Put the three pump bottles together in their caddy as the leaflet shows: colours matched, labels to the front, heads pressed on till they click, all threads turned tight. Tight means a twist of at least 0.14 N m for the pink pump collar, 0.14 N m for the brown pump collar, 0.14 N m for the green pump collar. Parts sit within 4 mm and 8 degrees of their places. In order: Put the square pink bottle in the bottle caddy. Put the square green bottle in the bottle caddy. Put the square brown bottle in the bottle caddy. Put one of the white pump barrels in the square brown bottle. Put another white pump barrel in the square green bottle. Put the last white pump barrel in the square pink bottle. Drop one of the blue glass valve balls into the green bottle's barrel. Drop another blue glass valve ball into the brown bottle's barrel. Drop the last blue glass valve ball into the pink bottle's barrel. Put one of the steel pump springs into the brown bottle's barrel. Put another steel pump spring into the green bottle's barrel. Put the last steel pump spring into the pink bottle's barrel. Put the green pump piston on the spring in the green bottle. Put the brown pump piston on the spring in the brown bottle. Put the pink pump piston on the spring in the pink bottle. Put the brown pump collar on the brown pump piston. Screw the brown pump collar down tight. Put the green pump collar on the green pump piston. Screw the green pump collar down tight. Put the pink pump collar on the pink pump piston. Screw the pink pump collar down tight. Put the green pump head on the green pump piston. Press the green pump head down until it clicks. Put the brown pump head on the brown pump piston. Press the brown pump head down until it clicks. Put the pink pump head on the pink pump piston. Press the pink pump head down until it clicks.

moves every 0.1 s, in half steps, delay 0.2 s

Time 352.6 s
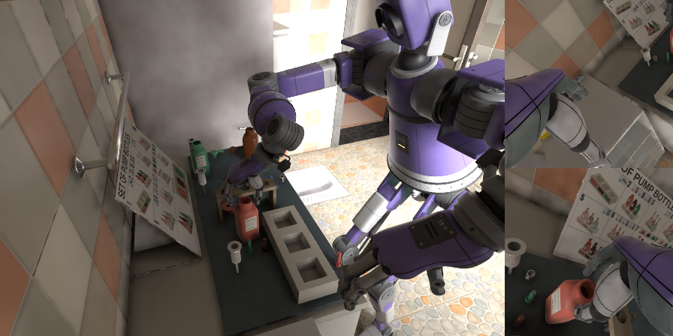C535 R491633404500600500400500506046t515516624i524577625m506577625r490540566e507585478 L545592311500600500600500494096t515512623i521394624m504394625r487393622e635571323

Rt500505500i500495500m500495500
hold
Rt500505500i500496500m500495500
Rt500504500i500496500m500495500
Rt500504500i500496500m500495500
Rt500504500i500496500m500495500
Rt500499500i500496500m500495500
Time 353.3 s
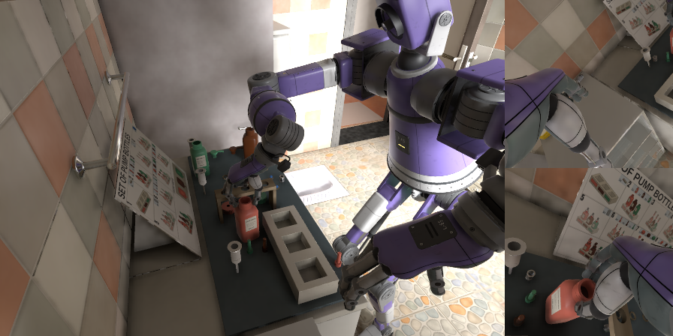C535 R491633404500600500400500506035t515521624i524571625m506571625r490540566e507585478 L545592311500600500600500494096t515512623i521394624m504394625r487393622e635571323

Rt500499500i500496500m500500499
Ri500495500
Rt500503500i499500500m500498500
Rt500511498i499497499m500494499r500500499
Rt501518496i499494498m500491498r500500497
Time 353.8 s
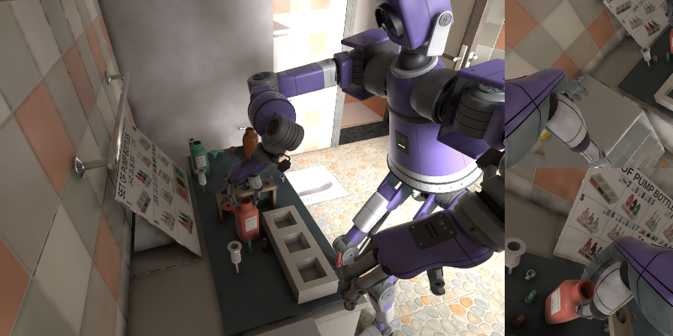C535 R491633404500600500400500506031t515521625i524566626m506568625r490540566e507585478 L545592311500600500600500494096t515512623i521394624m504394625r487393622e635571323

Ri499493498m500492497
Rr500500497
R500494500r500500497
R500480500
R500460500r500500497
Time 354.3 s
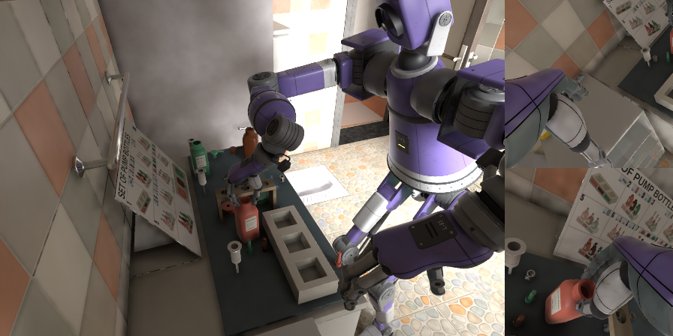C535 R491633404500600500400500506028t515523624i523566625m506566625r490540563e507585478 L545592311500600500600500494096t515512623i521394624m504394625r487393622e635571323

R500440500e496462495
R510426490500490500500r500501497
R529428470502470501500
R550450446502448501500t501517496i499492498m500491497r500501498
R567480428501430498500t501519495i499491497m500490496r500501498
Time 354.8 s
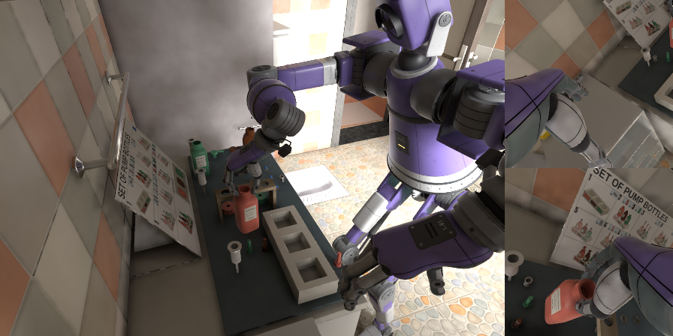C535 R492621403500600499400500503028t515523624i523566625m506566625r490541558e507578477 L545592311500600500600500494096t515512623i521394624m504394625r487393622e635571323

R578498418501420498500t502521494i499490497m499489496r500501499e505498475
R580504417498416499500r500501499e506500473
R581504415498414499500e507504467
R581506415498414499500e510510462
R577504420498420499500e513510457
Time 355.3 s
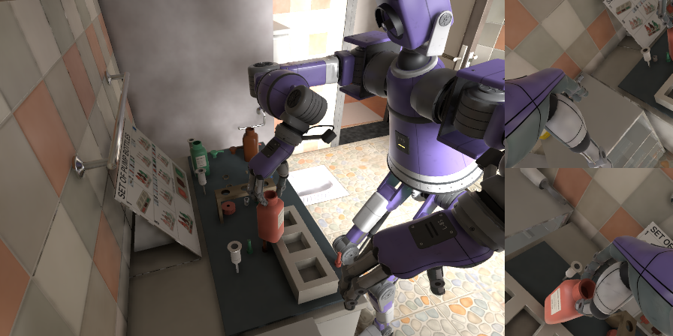C535 R509615384500600501418500443027t515524624i524565625m506566625r490543556e508575471 L545592311500600500600500494096t515512623i521394624m504394625r487393622e635571323

R568504426498428499500e515510458
R551510444498446499500
R530516469498468499500
R511518488499488497500
hold
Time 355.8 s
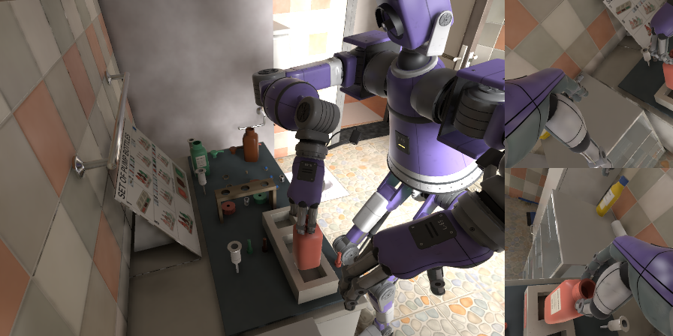C535 R528616365499600501471500404027t515524624i524565625m506566625r490543556e511577459 L545592311500600500600500494096t515512623i521394624m504394625r487393622e635571323

R500502500498500499500
hold
hold
R500500500499502502500
hold
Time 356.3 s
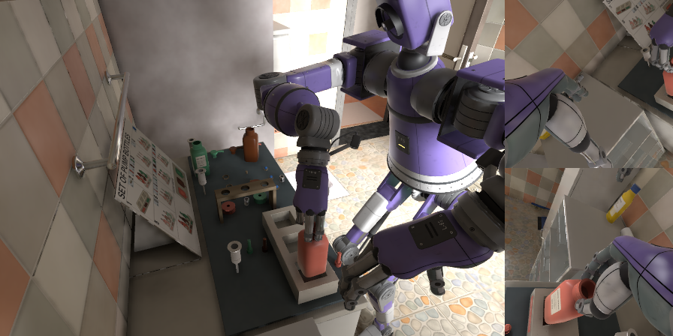C535 R530619363501600500477500403027t515524624i524565625m506566625r490543556e512579459 L545592311500600500600500494096t515512623i521394624m504394625r487393622e635571323

R503504499501504503500
R503508499
R500512500
R500512500
R500512500
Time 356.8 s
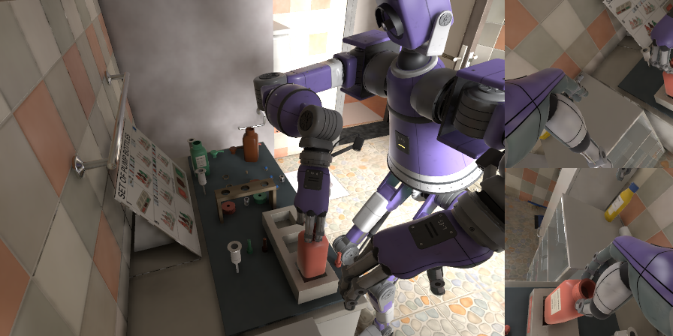C535 R530620363499600500474500403027t515524624i524565625m506566625r490543556e512579458 L545592311500600500600500494096t515512623i521394624m504394625r487393622e636571323

R500512500
R500512500
R500510500t501521494m500489495
R500510500
R500512500
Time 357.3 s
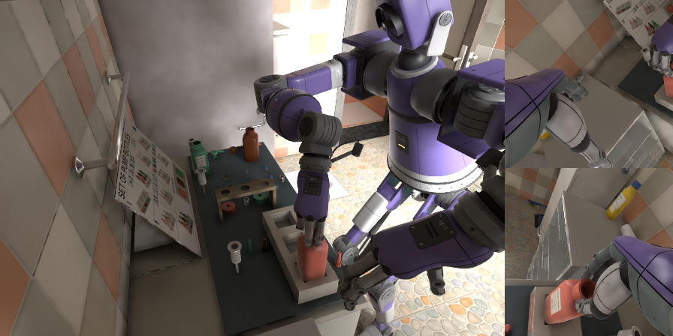C535 R530623363499600500474500403027t515524624i524565625m506566625r490543556e512581458 L545592311500600500600500494096t515512623i521394624m504394625r487393622e636571323

R500512500
R500512500
R500510500
R500512500
R500512500
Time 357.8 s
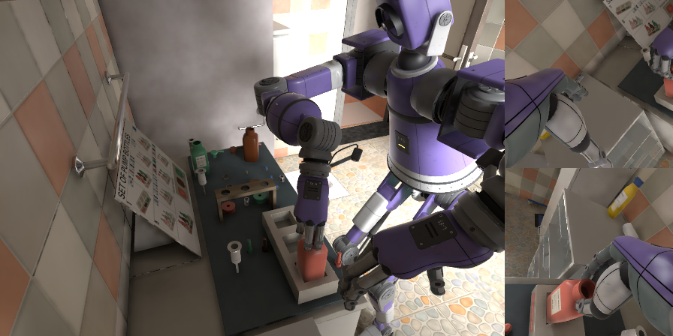C535 R530626363499600500474500403027t515524624i524565625m506566625r490543556e512583459 L545592311500600500600500494096t515512623i521394624m504394625r487393622e636571323

R499512502
R499510502
R500508500
hold
R500500500
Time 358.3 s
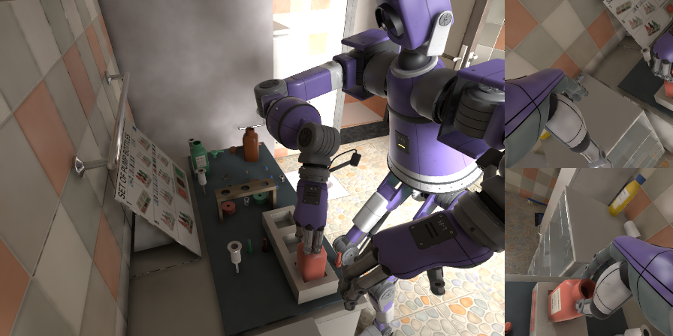C535 R530629363499600500474500403027t515524624i524565625m506566625r490543556e512585459 L545592311500600500600500494096t515512623i521394624m504394625r487393622e635571323

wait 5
R502500501t500519495i499492498m500490496
Rt500509498i500496499m500495498
Rt500499500i500501500m499500500
Rm500501500
Rt500499500i500502500m500502500
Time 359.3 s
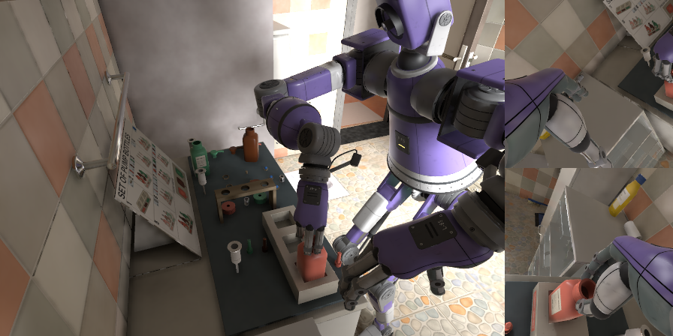C535 R530629363499600500474500403027t515523624i524565625m506566625r490543556e512585459 L545592311500600500600500494096t515512623i521394624m504394625r487393622e635571323

R500498500t500498500i500502500m500502500
R498478503t500496500i500504500m500503500
R492454509500504500500t500494500i500509500m500509500r500498504
R475442534500516500500t500496500r500499505
R457446563500528500500r500500506
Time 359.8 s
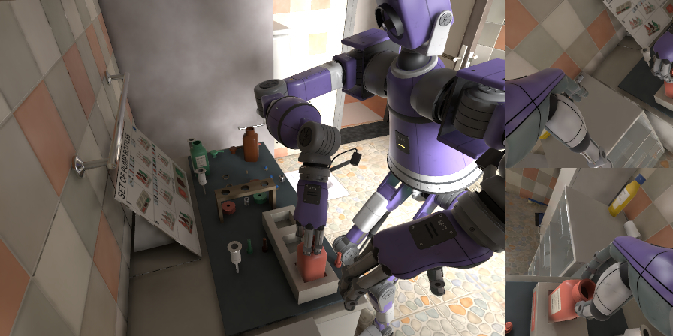C535 R530629364499600500474500403033t515521624i524568625m506569625r490543556e512584459 L545592311500600500600500494096t515512623i521394624m504394625r487393622e635571323

R441468586500538500500r500499506e476480574
R430488600500546500500e479488585
R428502604500548500500m501500500r500499503e484498590
R424506606501548498500e491500592
R424508606501548498500r500500501e496502590
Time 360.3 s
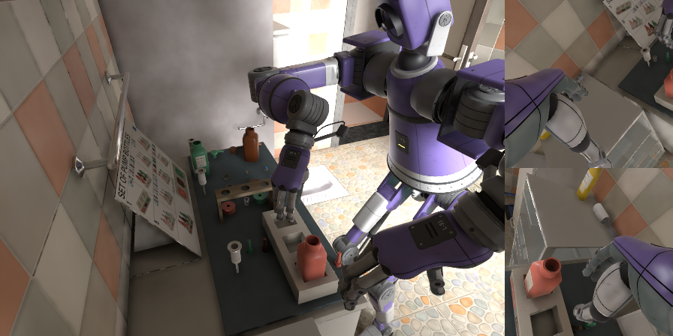C535 R518617381499600500449499414046t515516624i524577625m506577625r490541564e507578474 L545592311500600500600500494096t515512623i521394624m504394625r487393622e635571323

R428506604503548499500e501502582
R427506606502550501500e506500582
R428504604500548500500e510498578
R427506606500548500500e513500573
R424504606503548499500e515500569
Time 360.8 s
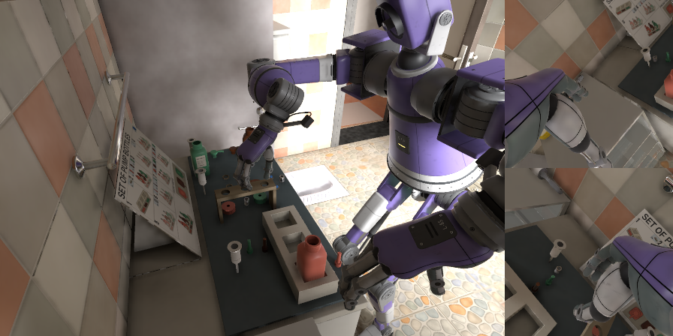C535 R498618409499600500417499445046t515516624i524577625m507577625r490540566e506579498 L545592311500600500600500494096t515512623i521394624m504394625r487393622e636571323

R428504604503548499500e518498561
R425504605500548500500e520496558
R426506607500548500500e522500554
R428506604500548500500e519500543
R427504606502550501500e517496538
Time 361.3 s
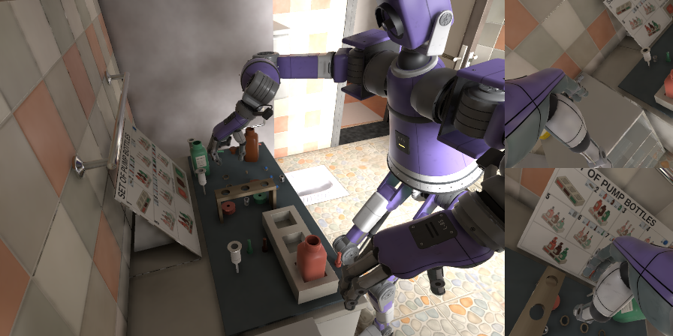C535 R478619438500600500401500487046t515516624i524577625m507577625r490540566e511578517 L545592311500600500600500494096t515512623i521394624m504394625r487393622e636571323

R428506604502548501500e516498532
R428504604500548500500e512496523
R430506600500546500500
R437504588502540501500
R447506576502534501500
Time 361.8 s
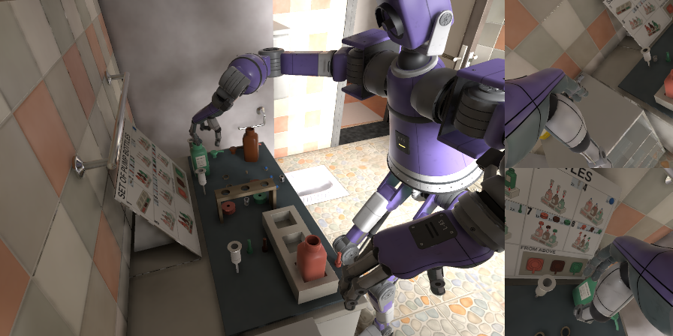C535 R458621466501600500405501531046t515516624i524577625m507577625r490540566e516578526 L545592311500600500600500494096t515512623i521394624m504394625r487393622e636571323

R467514548501522503500
R483520525501512503500
R493516508
hold
hold
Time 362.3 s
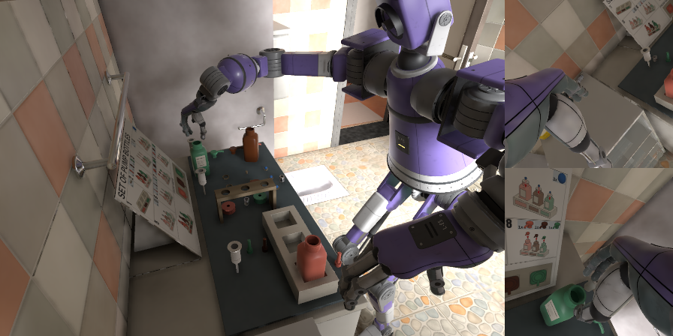C535 R447624483500600500417500555046t515516624i524577625m507577625r490540566e516579528 L545592311500600500600500494096t515512623i521394624m504394625r487393622e636571323

hold
R500516500
R500530500
R500534500
R500530500
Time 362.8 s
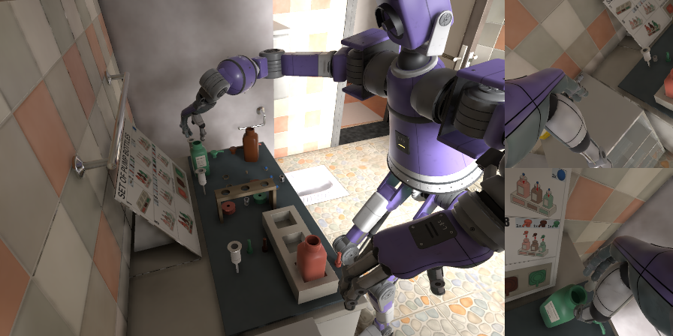C535 R446625483500600500417500555046t515516624i524577625m507577625r490540566e516580527 L545592311500600500600500494096t515512623i521394624m504394625r487393622e636571323

R500522500
R500516500
hold
hold
hold
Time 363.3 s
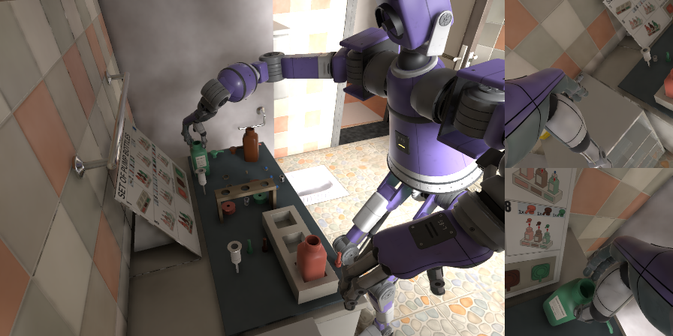C535 R446633483500600500417500555046t515516624i524577625m507577625r490540566e517583527 L545592311500600500600500494096t515512623i521394624m504394625r487393622e635571323

Rt500505500i500495500m500495500
hold
Rt500505500i500495500m500495500
Rt500504500i500496500m500495500
Rt500504500i500496500m500495500
Rt500504500i500496500m500495500
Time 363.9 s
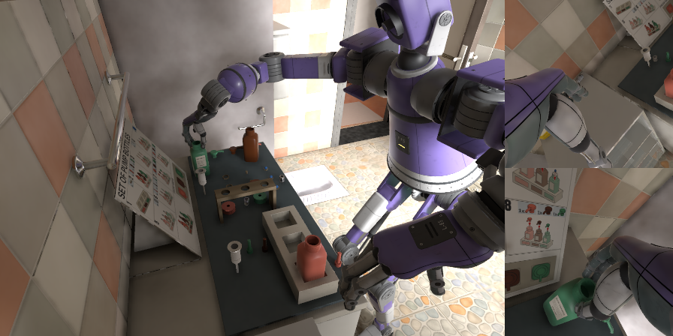C535 R446633483500600500417500555037t515520624i524572625m507572625r490540566e517583527 L545592311500600500600500494096t515512623i521394624m504394625r487393622e635571323

Rt500504500i500496500m500495500
Rt500501500i499500500m500499500
Rt501509498i499497499m499497498r500500499
Rt502517495i499493498m499493497r500500497
Rt502522493i499490497m499490496
Rt501520494r500500497
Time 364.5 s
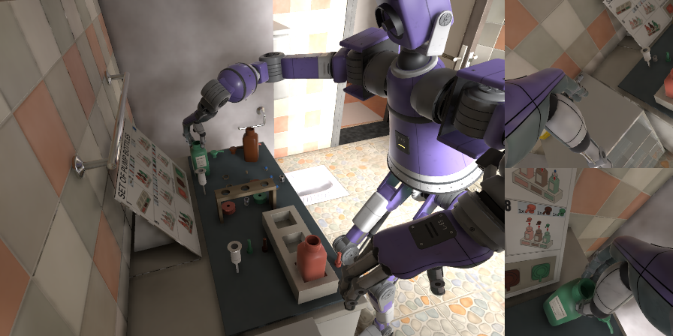C535 R446633483500600500417500555029t515523625i523568625m506568625r490540566e517583527 L545592311500600500600500494096t515512623i521394624m504394625r487393622e636571323

R500492500i499489497m500489496r500500497
R500480500t501516496i499490498m500491497e499486502
R503458495500498500500t500513497i499492498m500493498r500500497
R510434490500494500500
R524416475500486500500t501516496i498492498m500492497r500501497
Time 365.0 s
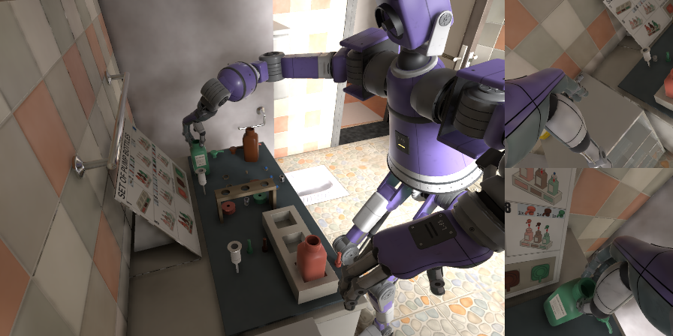C535 R446631483499600500417500555027t515526624i524568625m506567625r490541561e516581527 L545592311500600500600500494096t515512623i521394624m504394625r487393622e635571323

R540410456501476498500t501519495i498491498m500491497
R555422437501466498500t501521494i498490497m500490496r500501498
R568436424498458499500r500501499e498474496
R577454415498454499500r500501499e498478496
R582468411501452498500r500501499e492486486
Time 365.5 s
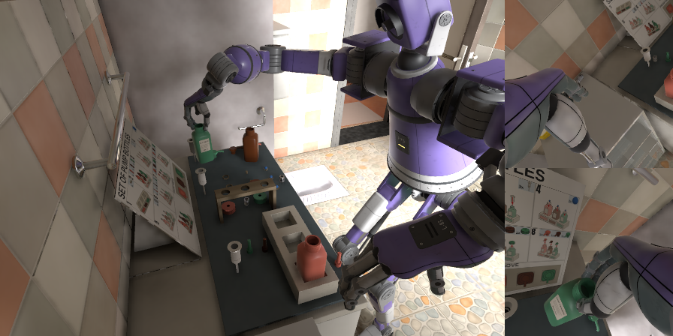C535 R454611474500600500408499540027t515525624i523568625m506567625r490542557e516575528 L545592311500600500600500494096t515512623i521394624m504394625r487393622e635571323

R582478411501450498500e489494480
R583482409500448500500e488492477
R585484406498448499500e484494468
R584484408499450497500e481494461
R584484408499450497500e480490451
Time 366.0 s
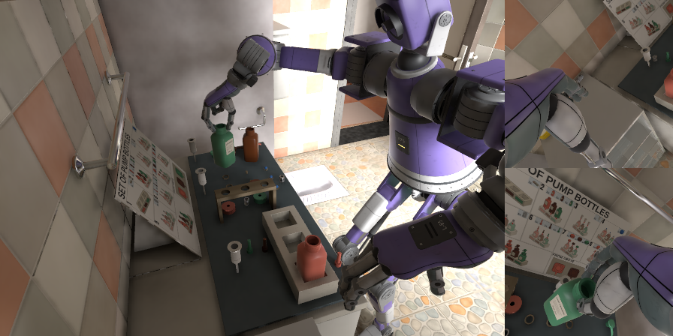C535 R474602453499600500400499501027t514525624i523567625m506567625r490543556e514571524 L545592311500600500600500494096t515512623i521394624m504394625r487393622e635571323

R581484408500450500500e480488447
R584490408500450500500e480492440
R585498406498448499500e482496432
R579516412499452497500
R576540417499454497500
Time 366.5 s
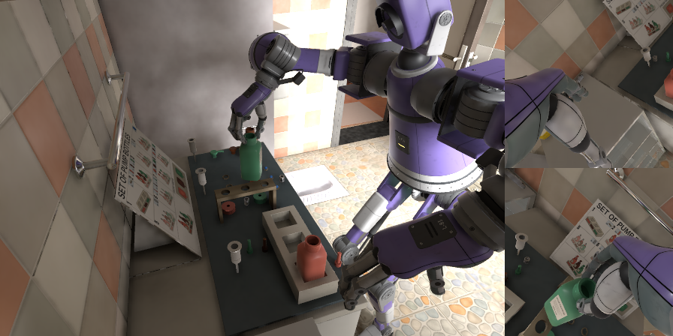C535 R498598426499600500413499452027t514525624i523567625m506567625r490543556e509569510 L545592311500600500600500494096t515512623i521394624m504394625r487393622e636571323

R562564432498462499500
R540578456498474499500
R523578476498486499500
R509560492
R501536498e501516505
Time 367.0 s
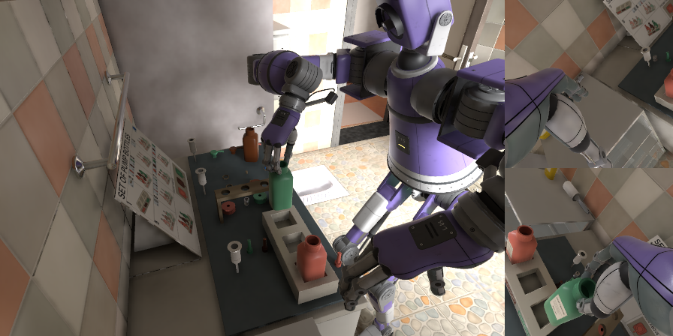C535 R516610407500600500436500423027t514525624i523567625m506567625r490543556e506576496 L545592311500600500600500494096t515512623i521394624m504394625r487393622e635571323

R500516500500500500500
hold
R500500500
hold
R499500502500498500500
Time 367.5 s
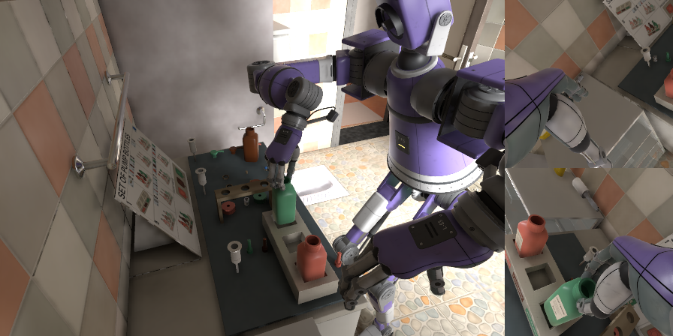C535 R517619406500600500438500422027t514525624i523567625m506567625r490543556e506581496 L545592311500600500600500494096t515512623i521394624m504394625r487393622e635571323

R499500502497494501500
R499504502497494501500
R499508502
R500510500
R500510500
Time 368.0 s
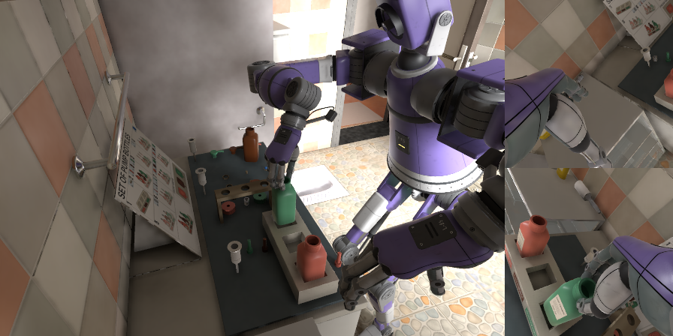C535 R517619406500600499440499420027t514525624i523567625m506567625r490543556e507581497 L545592311500600500600500494096t515512623i521394624m504394625r487393622e636571323

R500512500
R500512500
R500512500
R500512500
R500510500
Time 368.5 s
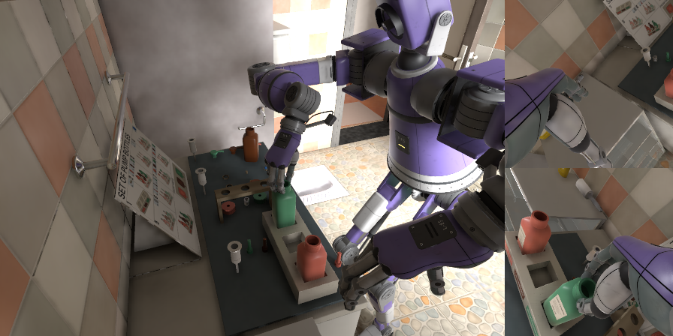C535 R517622406500600499440499420027t514525624i523567625m506567625r490543556e507583498 L545592311500600500600500494096t515512623i521394624m504394625r487393622e636571323

R500510500
R500512500
R500512500t500520495m500490497
R500512500
R500512500
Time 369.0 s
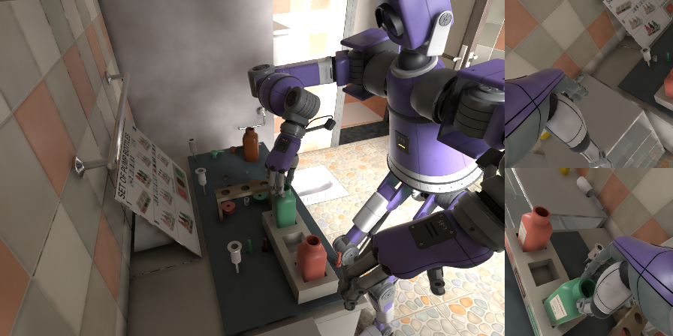C535 R517625406500600499440499420027t514525624i523567625m506567625r490543556e507585498 L545592311500600500600500494096t515512623i521394624m504394625r487393622e636571323

R500510500
R500510500
R500510500
R500508500
hold
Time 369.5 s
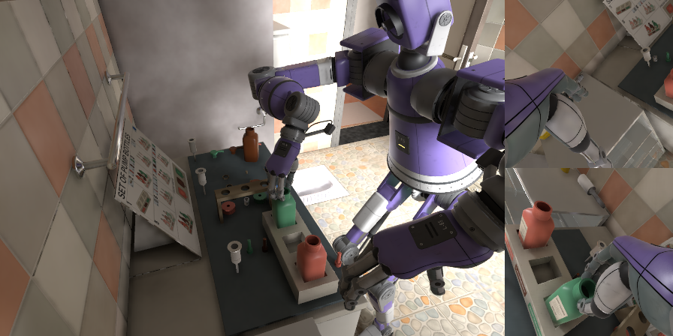C535 R517628406500600499440499420027t513525624i523567625m506567625r490543556e507587498 L545592311500600500600500494096t515512623i521394624m504394625r487393622e635571323

R500500500
Rt502520494
hold
R500500500
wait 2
Rt501511497i500494499m500494498
Rt500501500i500499500m500499500
Rt500499500i500501500m500501500
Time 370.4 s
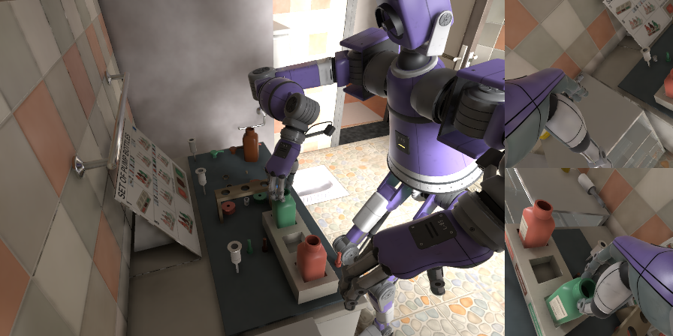C535 R517629406500600499440499420027t513525624i523567625m506567625r490543556e508587498 L545592311500600500600500494096t515512623i521394624m504394625r487393622e635571323

Rt500499500i499502500m500502500
Rt500499500i500502500m500502500
R499496502t500498500i500503500m500503500
R498478503500498500500t501493500i500508500m500508500r500499503
R496456511i500506500r500498506
R485444538500498500500t501496500i500504500r500498508
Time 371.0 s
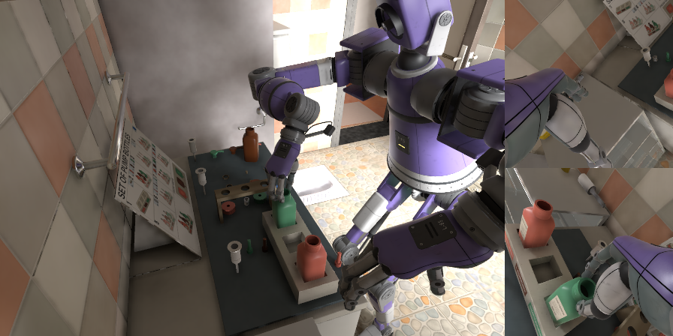C535 R517629406500600499440499420032t513523624i523570625m506569625r490543556e508587498 L545592311500600500600500494096t515512623i521394624m504394625r487393622e635571323

R471448569500496500500
R463470596501492498500i500501500r500499504
R457490614501492498500r500500502e546482631
R457504618503492499500e561484630
R461506619502492501500r500500501e574486624
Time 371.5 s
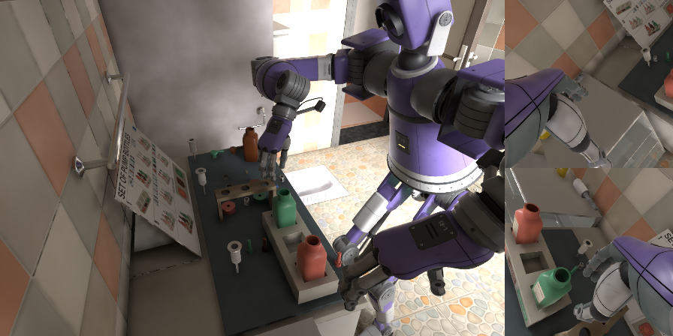C535 R512617419500600499443499418046t514516624i524577625m506577625r490540564e510581514 L545592311500600500600500494096t515512623i521394624m504394625r487393622e636571323

R464508618500492500500e584484611
R467508620501492498500
R470506624501492498500
R473508626503492499500
R477506623502492501500
